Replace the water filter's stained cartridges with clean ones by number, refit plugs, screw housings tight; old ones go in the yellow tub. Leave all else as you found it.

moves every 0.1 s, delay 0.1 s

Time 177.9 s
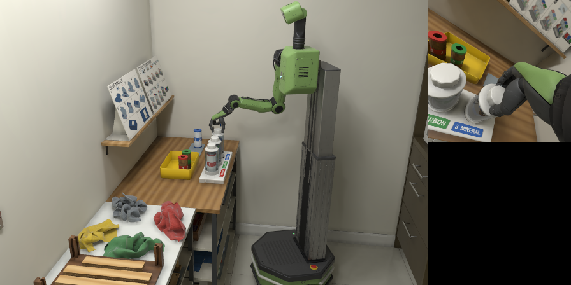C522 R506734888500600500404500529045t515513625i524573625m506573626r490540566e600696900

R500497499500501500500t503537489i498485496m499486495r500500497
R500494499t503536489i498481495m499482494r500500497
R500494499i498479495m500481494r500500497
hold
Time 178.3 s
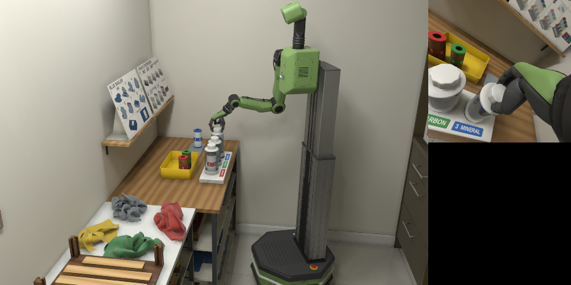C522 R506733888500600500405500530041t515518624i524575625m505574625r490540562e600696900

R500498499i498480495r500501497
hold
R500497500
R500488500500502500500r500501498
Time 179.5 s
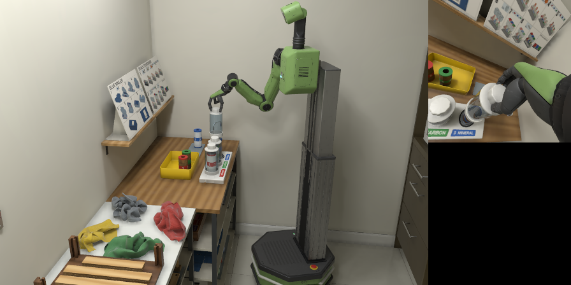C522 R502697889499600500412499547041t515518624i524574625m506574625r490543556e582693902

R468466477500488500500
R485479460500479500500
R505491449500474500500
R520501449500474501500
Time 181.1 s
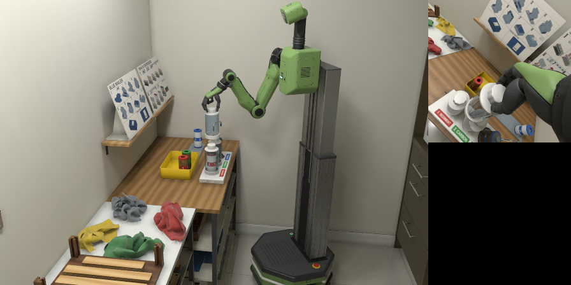C522 R497687846500600500401500489041t515518624i524574625m506574625r490543556e565694870

B500500516
R502499503
hold
hold
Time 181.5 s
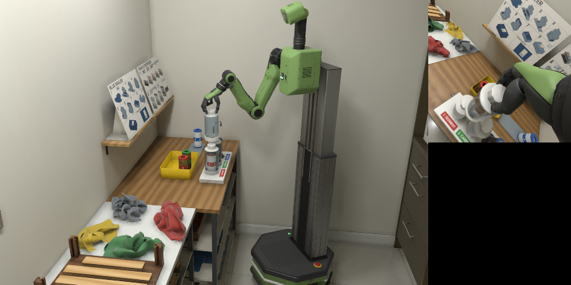C522 R497687840500600500401500485041t515518624i524574625m506574625r490543556e563694866

hold
R500499498
R500499499
hold
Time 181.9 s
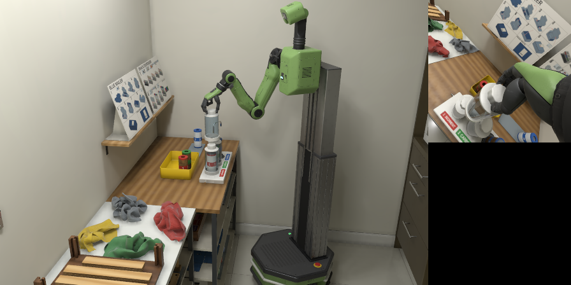C522 R497687840500600500401500485041t515518624i524574625m506574625r490543556e563694866

hold
hold
R498498497500499500500
R488494486500495500500
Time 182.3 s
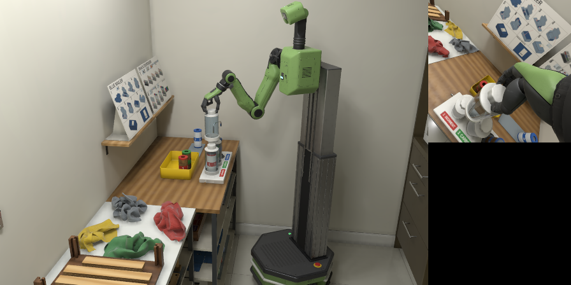C522 R497687841500600500401500485041t515518624i524574625m506574625r490543556e563694866

R476491474500490500500
R466490462500487500500
R460492456500487500500
R458503457500488500500
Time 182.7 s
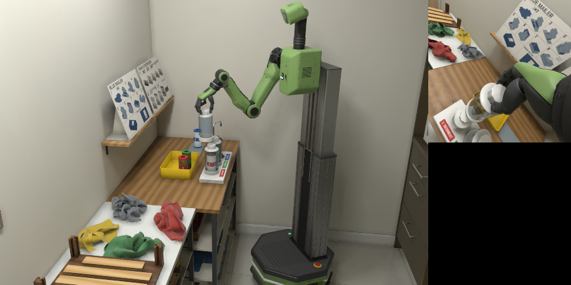C522 R486684829501600500404501471041t515518624i524574625m506574625r490543556e556690857

R458516460500490501500
R465532465499493501500
R472543469499494501500
R479552473500495501500
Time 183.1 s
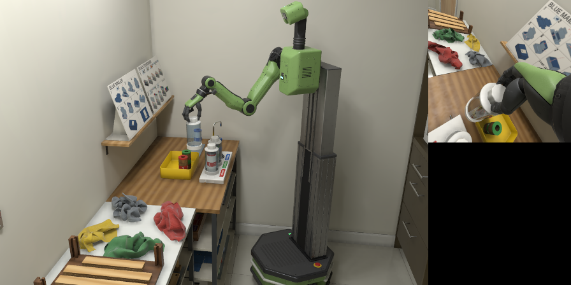C522 R470693813501600500409501459041t515518624i524574625m506574625r490543556e549683847

R482555474500495501500
R486557476500496501500
R488557477499497501500
R489558479499498501500
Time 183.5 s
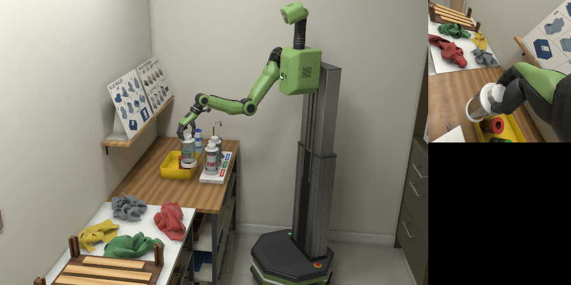C522 R463716803501600501412501452041t515518624i524574625m506574625r490543556e549682843

R490556481
R493549486500499500500
R495539491
R498528496
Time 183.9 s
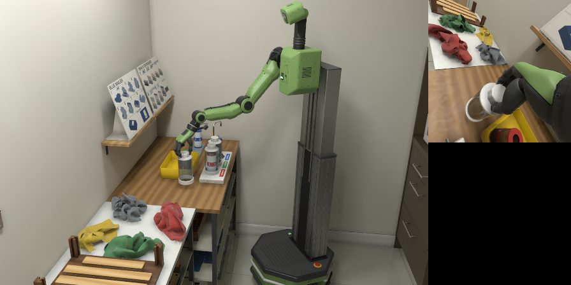C522 R459737796501600501413501450041t515518624i524574625m506574625r490543556e545677840

R500519499499501501500
R500510500
hold
hold
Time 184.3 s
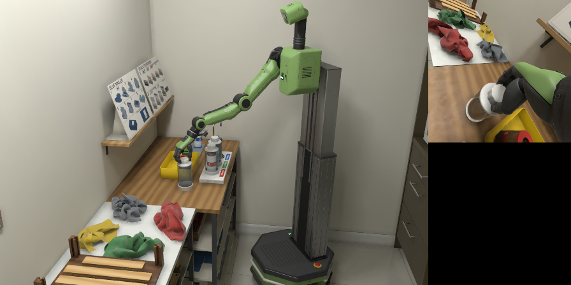C522 R458744795500600500413500451041t515518624i524574625m506574625r490543556e541674839

hold
R500502501t502519496i499490498m500491498
Rt500501500i500499500m500499500
Rt500499500i500502500m500502500
R500498500t500498500i500503500m500503500
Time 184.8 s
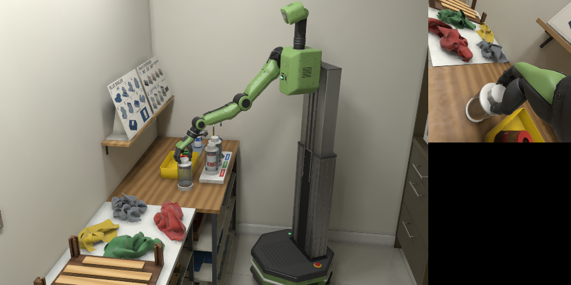C522 R458744795500600500413500451044t515515625i524574625m506574625r490543556e541673839

R500485501t500498500i500504500m500504500
R501471503t500493499i500508500m500508500r500499502
R508466515500501500500t500487499i500515500m500515500r500499505
R515467528500504500500t500487500i499514500m500514500r500499505
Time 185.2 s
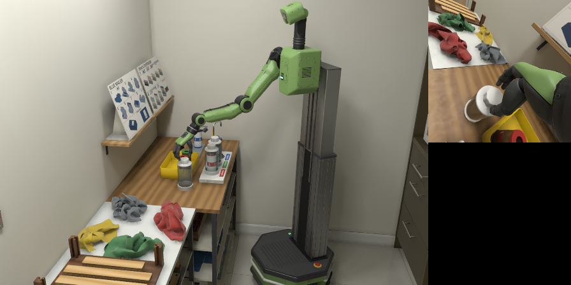C522 R458736796500600500413500451055t515511624i524581625m506581625r490543557e544676840

R521474540500507500500r500499506
R524479548500509500500t500497500m500504500r500499505
R527487552500511499500i500501500r500499504
R529492554500513499500r500499502
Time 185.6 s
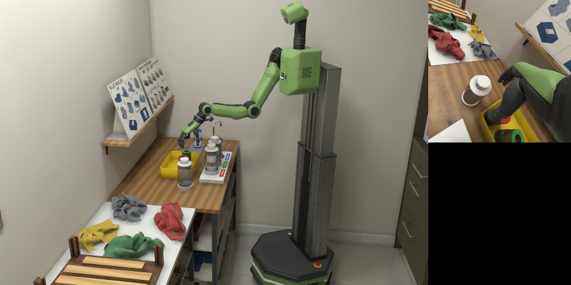C522 R467726813499600500408499460078t515500624i523593625m506593625r490541564e555688848

R530497554500514499500
R531500554501514499500
R529502551501514499500
R526502546500514500500
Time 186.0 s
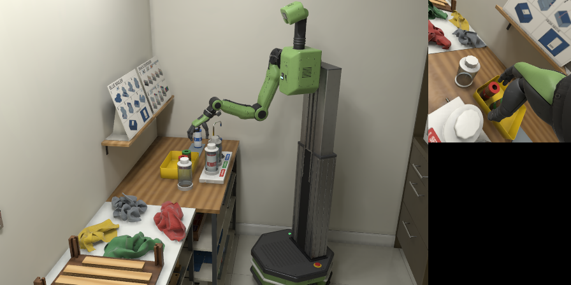C522 R480725834500600500402500479078t515500624i524593625m506593625r490540566e568696863

R518501532500510500500
hold
hold
hold
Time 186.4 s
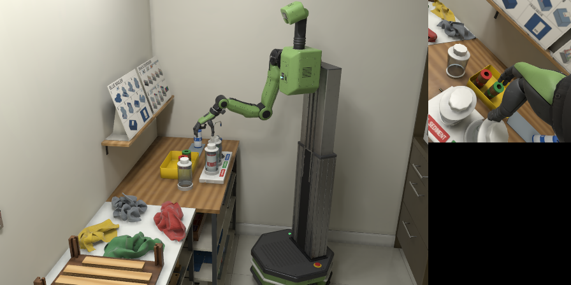C522 R486725845500600500400500490078t515500624i524593625m506593625r490540566e576698874

hold
R500500501
B500500493
B500500477
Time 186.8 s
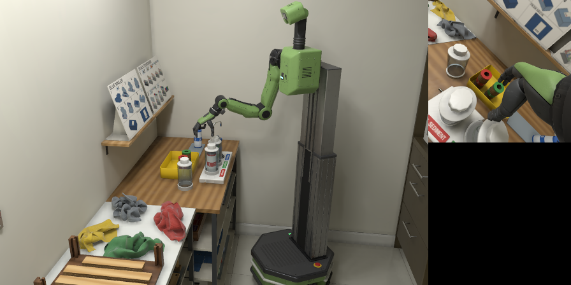C522 R486725845500600500400500490078t515500624i524593625m506593625r490540566e576698874

B500500458
R501500501 B500500446
R501500502 B500500447
B500500458
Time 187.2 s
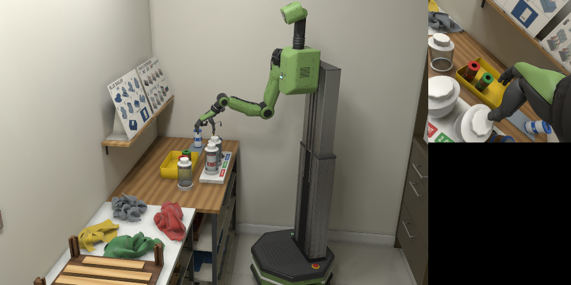C522 R489725862500600500400500502078t515500624i524593625m506593625r490540566e580698879

B500500477
R499500498
R499500497
hold
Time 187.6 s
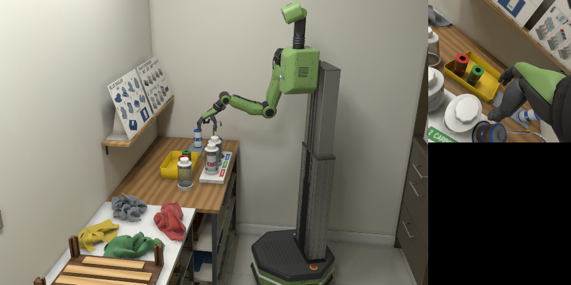C522 R491725870500600500400500508078t515500624i524593625m506593625r490540566e584698883

hold
hold
hold
hold
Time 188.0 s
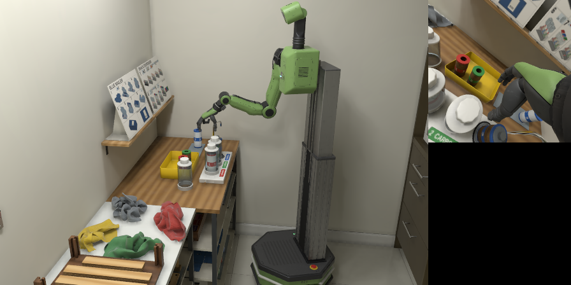C522 R491725870500600500400500508078t515500624i524593625m506593625r490540566e584698882

R510503513500505500500
R520508527500510500500
R528519536500512500500
R529526537500511500500
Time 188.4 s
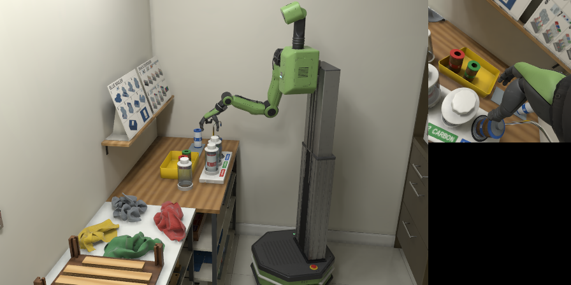C522 R496727876500600500401500517078t515500624i524593625m506593625r490540566e588698887

R526529530500508500500
R519524521500505500500
R510515511
hold
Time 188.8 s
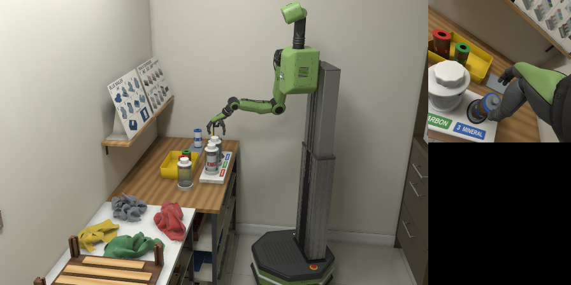C522 R505738888500600500404500527078t515500624i524593625m506593625r490540566e600697898

R500501501500500500500
hold
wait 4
R500499499
hold
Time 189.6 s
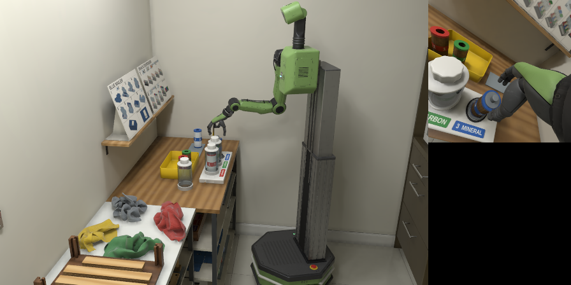C522 R506739888500600500404500527078t515500624i524593625m506593625r490540566e601697899

hold
hold
R500507500t500507500i500495500m500495500
R500515501500499500500
R500522501500498500500t500507500m500495500
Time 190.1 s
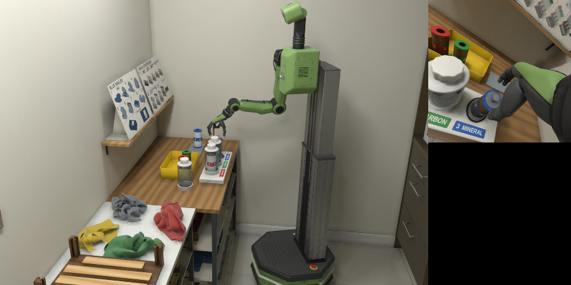C522 R506740888500600500404500527072t515503624i524591625m506591625r490540566e601697899

R500523500500497500500t500506500i500495500m500495500
R500520500t500506500i500495500m500495500
R500514500500498500500t500505500i500495500m500495500
R500508500t500500501i500495500m500495500
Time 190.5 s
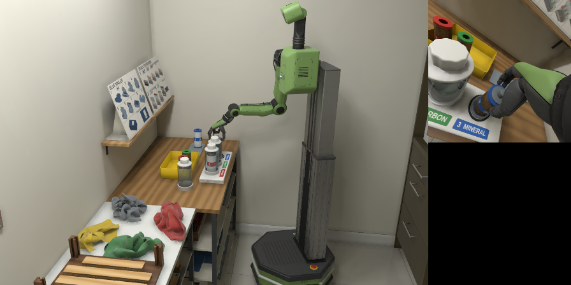C522 R506749888500600500403500524059t515510624i524584625m506584625r490540566e602698897

Rt500498500i500495500m500495500
Rt500498500i500495500m500495500
Ri500495500m500495500
Ri500495500m500495500
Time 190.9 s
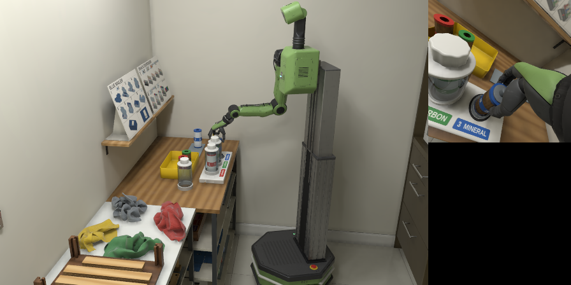C522 R506751888500600500403500523054t515509624i524579625m506579625r490540566e602698897

Ri500495500m500495500
Ri500495500m501500500
Rt500502500i500499500m500499500
Rt501511500i500497500m500496499r500500499
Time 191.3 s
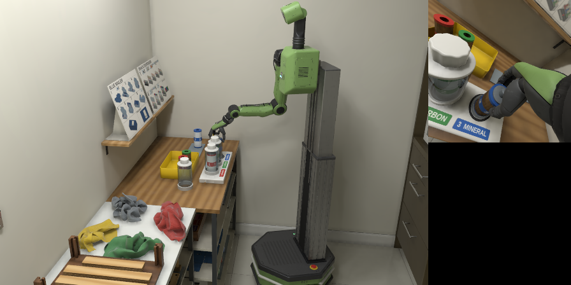C522 R506750888500600500403500523052t515508624i524574626m507576626r490540566e602698897

Rt501520498i499493498m499491497r500500497
R500497500t501525497i499489498m500489497
R499484500500502500500t501523497r500500497
R495469499500503500500t501524497i499488498m500488497r500500497
R479462496500503500500
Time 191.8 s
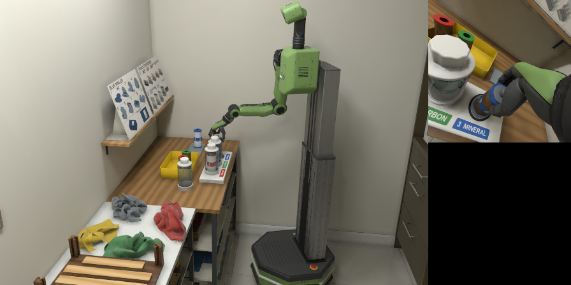C522 R506748888500600500403500524048t515511624i524574625m506575625r490540563e602698897

R461464491r500500497
R447472485500498500500
R441481481500495500500t502524496r500501497
R440489479500493500500
